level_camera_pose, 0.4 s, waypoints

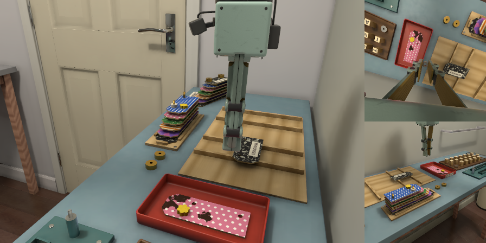R 99 245 482, 1 100 -1, 18 1 98, 19. Camera 1302, 0 41 91, 100 -1 0
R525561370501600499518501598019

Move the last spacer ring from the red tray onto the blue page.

R516561412500600500518500598015
